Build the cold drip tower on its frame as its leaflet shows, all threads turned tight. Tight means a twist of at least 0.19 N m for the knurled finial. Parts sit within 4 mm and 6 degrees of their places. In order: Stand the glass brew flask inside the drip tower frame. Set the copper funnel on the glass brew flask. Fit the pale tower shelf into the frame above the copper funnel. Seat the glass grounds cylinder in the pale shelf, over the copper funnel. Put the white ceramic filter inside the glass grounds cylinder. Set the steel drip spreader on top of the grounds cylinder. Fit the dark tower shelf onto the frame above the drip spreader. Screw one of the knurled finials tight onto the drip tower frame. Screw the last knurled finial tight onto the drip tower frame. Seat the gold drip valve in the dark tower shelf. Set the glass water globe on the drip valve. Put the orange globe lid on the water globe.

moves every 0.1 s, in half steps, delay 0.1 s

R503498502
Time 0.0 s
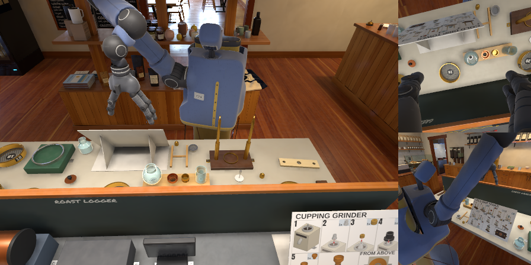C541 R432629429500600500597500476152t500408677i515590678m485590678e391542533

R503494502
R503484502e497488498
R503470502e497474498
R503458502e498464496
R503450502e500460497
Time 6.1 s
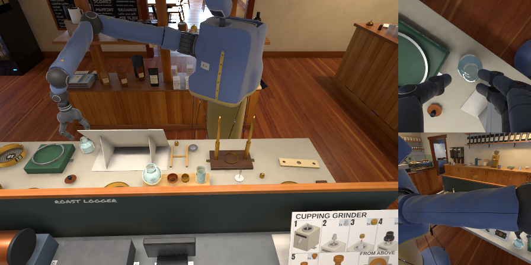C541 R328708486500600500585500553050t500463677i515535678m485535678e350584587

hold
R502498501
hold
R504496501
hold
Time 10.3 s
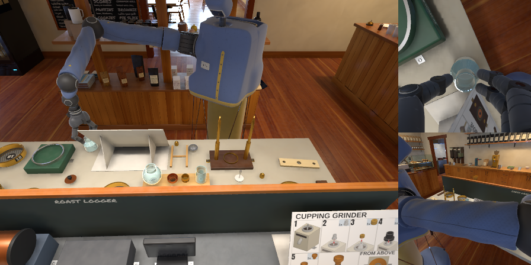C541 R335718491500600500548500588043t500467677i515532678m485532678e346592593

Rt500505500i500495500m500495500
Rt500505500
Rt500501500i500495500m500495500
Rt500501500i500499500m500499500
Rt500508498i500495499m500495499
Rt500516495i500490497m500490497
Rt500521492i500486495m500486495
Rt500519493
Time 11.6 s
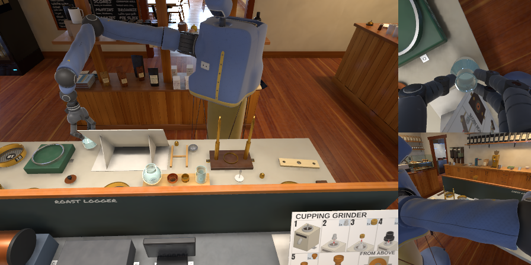C541 R335708491500600500548500588030t500473676i515526678m485526678e347588595

R507372500e515448503
R516376499501502498500e516450501
R526378498501504498500e518448498
R542382495e521448495
R565390491502502501500e524444490
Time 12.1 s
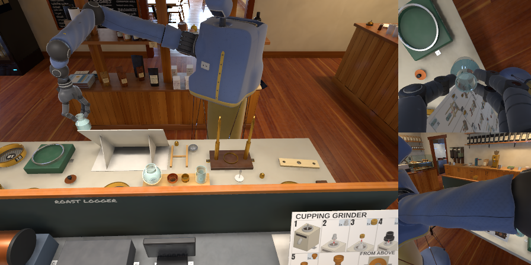C541 R338675491500600499550500587030t500473676i515526678m485526678e351573599

R585406491e526442487
R597424487e536428486
R607442487501502498500e549412483
R617456486e555410480
R621466487501502498500e547432479
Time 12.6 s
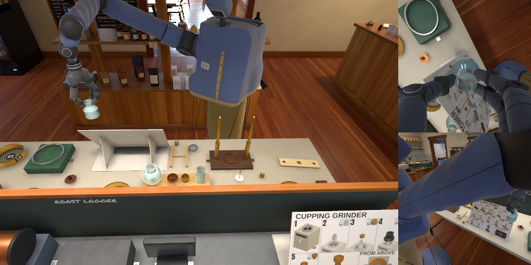C541 R360652488499600500551501586030t500473676i515526678m485526678e361553597

R621474487501502498500e529464476
R624476487501502498500e519478472
R624478487501502498500e520482468
R625478485500502497500e522482464
R625476485500502497500e524482463
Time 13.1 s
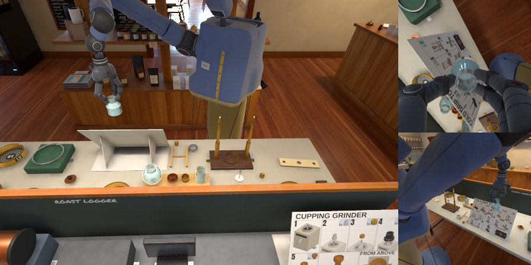C541 R393645485499600500553500585030t500473676i515526678m485526678e371539590

R628476485500502497500e527480458
R625478485501502498500
R625476485501502498500
R625476485500502497500e534484451
R627478486500502497500e540480450
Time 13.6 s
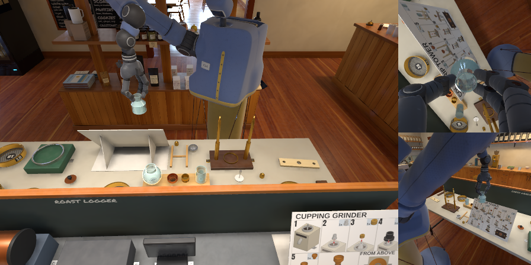C541 R427639481499600500555500584030t500473676i515526678m485526678e381532578

R625476485500502497500e542482447
R625476485500502497500e545484443
R625478485e550484442
R625478485501502498500e555484443
R625478485e557486442
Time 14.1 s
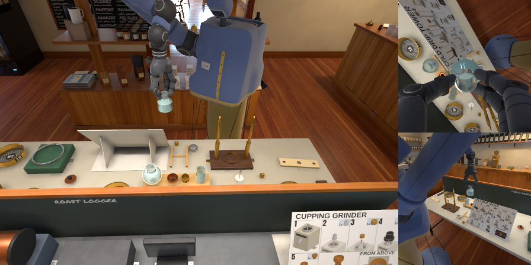C541 R461633477499600500556501583030t500473676i515526678m485526678e396524563

R627476486500502497500e560488442
R625476485e563488444
R625476485500502497500e568488445
R624476487e571490447
R624478487498502499500e576492448
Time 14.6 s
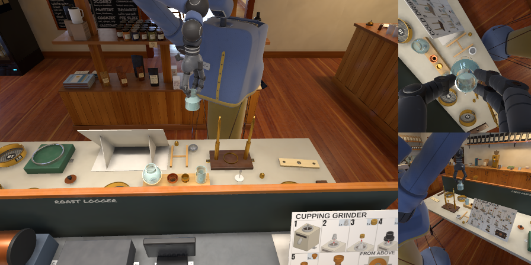C541 R495627473499600500558500581030t500473676i515526678m485526678e416519547

R622482486e579494450
R622490486501502498500e583500448
R622506486501504498500e582508442
R614532487e574520437
R597562490498502499500e559536434
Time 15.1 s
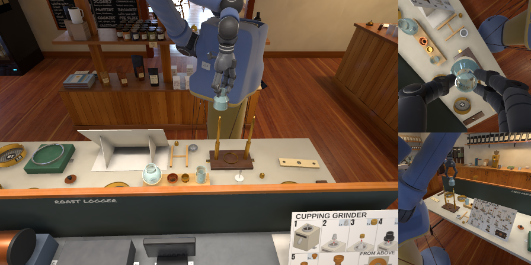C541 R529624469499600501560500580030t500473676i515526678m485526678e440517533

R575588491e541550431
R548606494500502497500e522562430
R526616498e506566436
R509622501498502499500e498570440
R500620503e495570445
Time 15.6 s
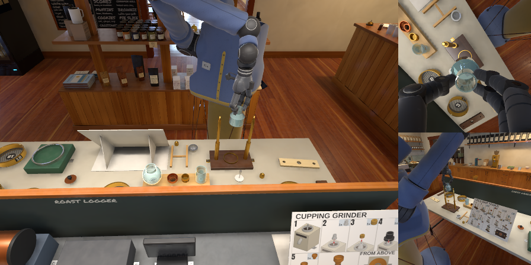C541 R547650467499600501562500579030t500473676i515526678m485526678e453530514

R498622503498502499500e493572447
R499622502e498574447
R500622503498502499500e503576451
R500618503e505576455
R499610502498502499500e507574459
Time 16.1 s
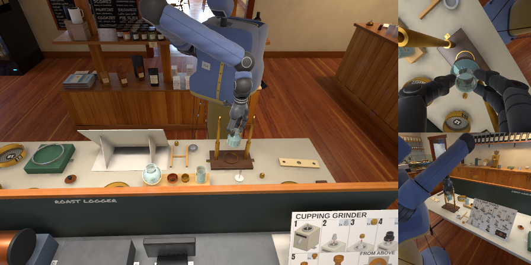C541 R547684467500600501563500577030t500473676i515526678m485526678e454550500

R499592502e502572462
R500564503500502500500e493564471
R500536503e493542483
R499514502e496520492
R500504503
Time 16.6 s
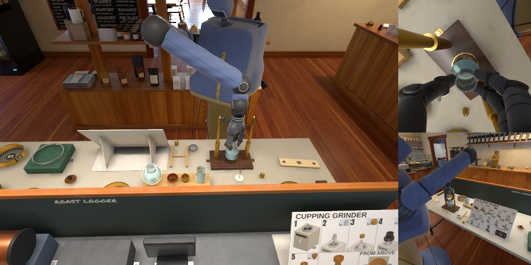C541 R547707467500600501565499576030t500473676i515526678m485526678e455567491

R502500501
hold
hold
hold
hold
hold
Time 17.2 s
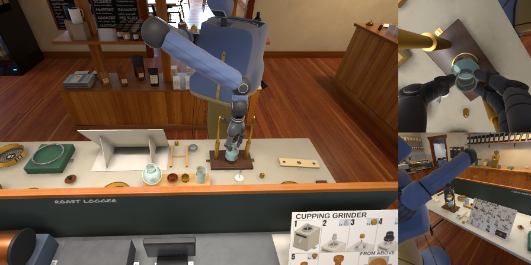C541 R547708467500600501565500576030t500473676i515526678m485526678e455568490

R499498502
hold
R500498503
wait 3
R500500503
R501506506
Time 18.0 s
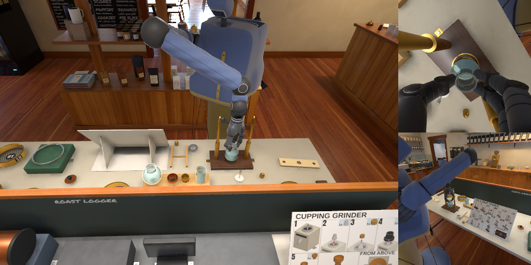C541 R547708467500600501565500576030t500473676i515526678m485526678e455568490

R501508506
R502508504497500500500
R500508503
R502508501500500500500t500518494m500484495
R502506501
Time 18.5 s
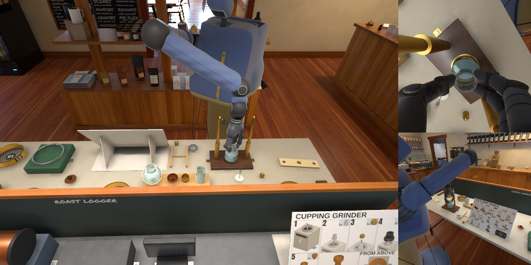C541 R546711468500600500565500576030t500473676i515526678m485526678e455569490

R502506501
R502506501
R502504501
hold
hold
R502498501
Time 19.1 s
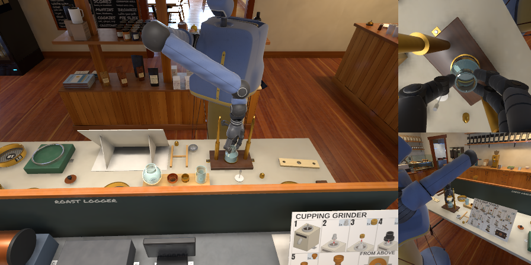C541 R547713467500600500565500576030t500473676i515526678m485526678e455571489

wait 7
R500500503t500514496i500488497m500488497
Rt500505499i500496499m500496499
R500500503500502500500t500499500i500501500m500501500
R500496503t500498500i500502500m500502500
R502474501t500497500i500503500m500503500
R502444501t500496500i500504500m500504500
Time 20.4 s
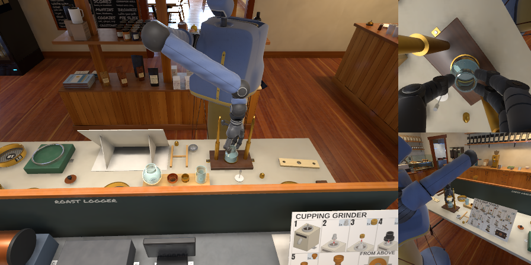C541 R546712468500600500565500576035t500470677i515528678m485528678e455571489

R502414501t500493500i500508500m500507500
R500394503i500506500e488432535
R500388503m500504500e490426539
R503384502t500499500
R503384502
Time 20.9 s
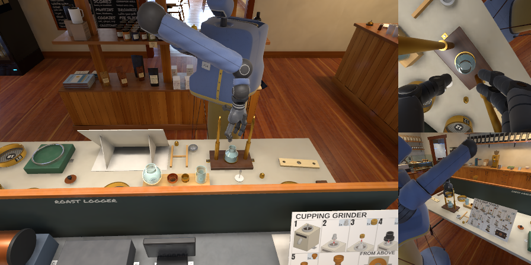C541 R547686468500600500565500576049t500463677i515535678m485535678e452556497

R502384501502498501500
R502384501e495434545
R503390502e500438546
R503408502e500452539
R502432501
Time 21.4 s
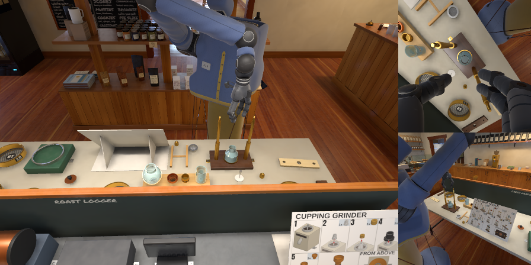C541 R547655468500600500565500576049t500463677i515535678m485535678e450537509

R501464498
R503490500
hold
hold
hold
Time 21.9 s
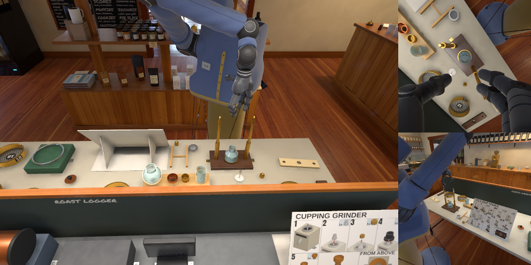C541 R547648467500600500565500576049t500463677i515535678m485535678e450533513

hold
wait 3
B499502503
R503498502 B494507512
B488515525
B482522538
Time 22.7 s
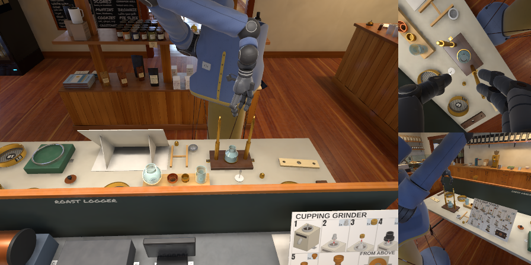C541 R550648468500600500563500577049t500463677i515535678m485535678e453533512

R512500501499500502500 B476528550
B470534559
B467538566
B464540571
B463542574
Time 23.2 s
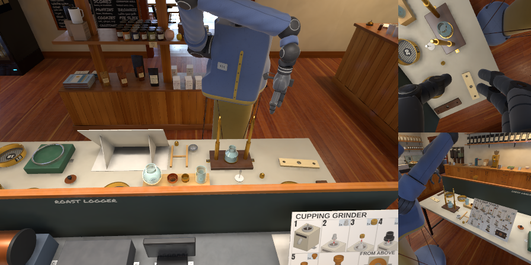C541 R598648478500600500547500588049t500463677i515535678m485535678e495533501

B463542574
B465539570
B468536564
B472532556
B477527547
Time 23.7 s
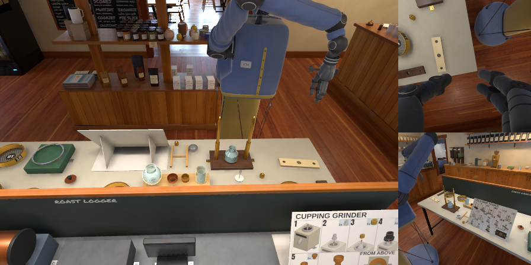C541 R659648506499600500521500598049t500463677i515535678m485535678e552533500

B483520535
B490513521
B496505509
hold
hold
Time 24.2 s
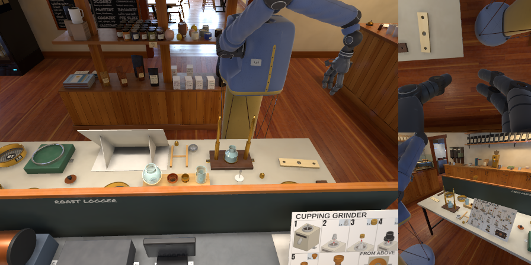C541 R682648522499600499510501600049t500463677i515535678m485535678e576533504

hold
hold
hold
hold
hold
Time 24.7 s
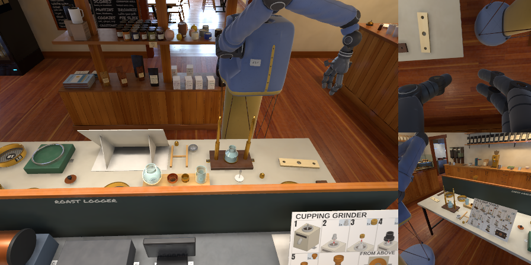C541 R681648522500600500510500600049t500463677i515535678m485535678e576533504

R490474498t500496500i500504500m500504500
R472452491t500491500i500509500m500509500
R437460475
R407484462500498500500
R391496453e391498485
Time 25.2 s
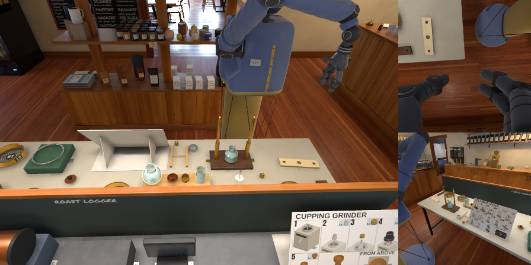C541 R674642519500600499510501600062t500457677i515542678m485541678e567529505

R390500452500498500500e389498491
R391500453e390502494
R393502454500498503500e395506497
R394500455e397508501
R396500454499498502500e396510505
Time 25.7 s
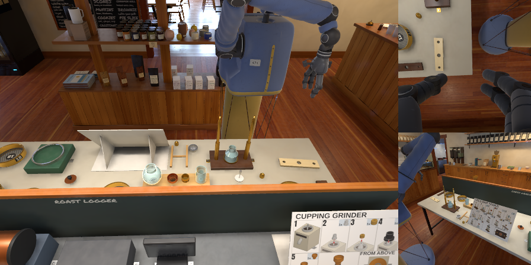C541 R643642505501600500508500600066t500455677i515544678m485544678e535530502

R394502453499498502500e394512512
R391502453e398514517
R391500453500498503500e401514519
R394500453e405516521
R394502453499498502500e407518525
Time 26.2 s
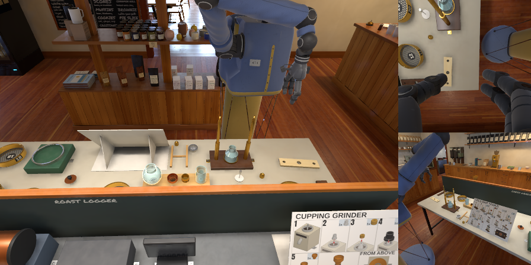C541 R612643491501600500506500600066t500455677i515544678m485544678e505533505

R393500454e409520529
R393498454499498502500e413520530
R394500453e419522532
R396502454498498503500e434500546
R397500455e443490553
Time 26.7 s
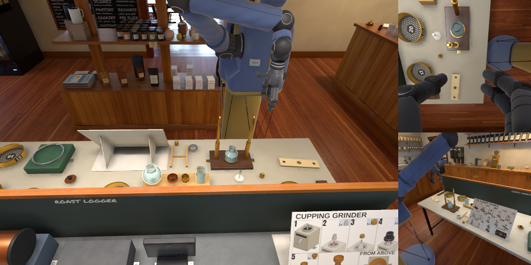C541 R581644477501600501504499600066t500455677i515544678m485544678e479539514

R399496456e443502543
R394500453499498502500e452494547
R392500449e457490548
R394498453e456508535
R394500453498498503500e457520526
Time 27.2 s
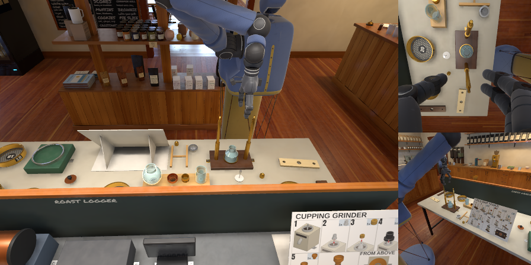C541 R551645463501600501502499600067t500455677i515544678m485544678e463537528

R392500452e460522523
R395498451e465520519
R394498453499498502500e469518517
R392498452e472518512
R392498452498498503500e477518508
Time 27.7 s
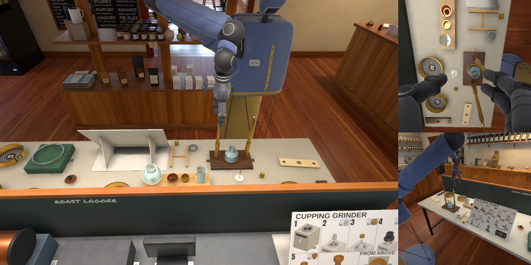C541 R520646450501600501500499600067t500455677i515544678m485544678e452543535

R392500452e482518505
R395502451498498503500e488516499
R395508451e490518493
R397520452
R405542458498498503500e482544480
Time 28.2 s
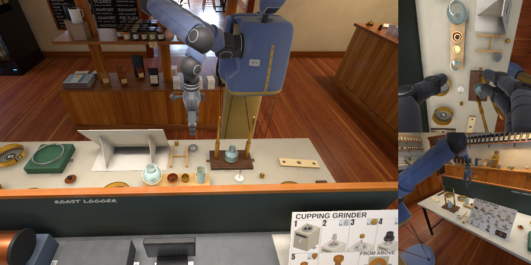C541 R490648436501600501498499600067t500455677i515544678m485544678e447547536

R414564462e483552476
R432584467e485554472
R453598477e485556472
R473608486e486556475
R490612493e486560475
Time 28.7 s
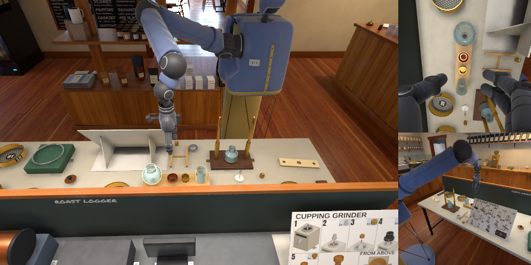C541 R467669426501600501497499600067t500455677i515544678m485544678e442560531

R498618499e487562474
R503616500
R506610499e483580476
R506600499
R503580502e489562485
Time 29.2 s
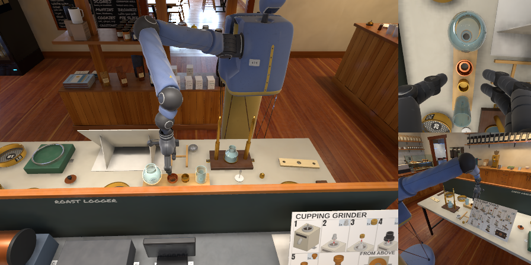C541 R466701425500600501497499600067t500455677i515544678m485544678e439577524

R506552502e488558489
R504524501e492538494
Re498518496
R503496502
hold
